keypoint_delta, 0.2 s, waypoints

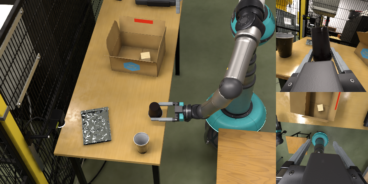R 96 1241 1536, 0 100 0, 16 0 99, 80. L -45 1523 1126, -100 4 8, 7 -30 95, 60. Camera 1603, -6 77 63, 100 8 0

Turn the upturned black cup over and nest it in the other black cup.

R500500500 L499474501493472464506517497
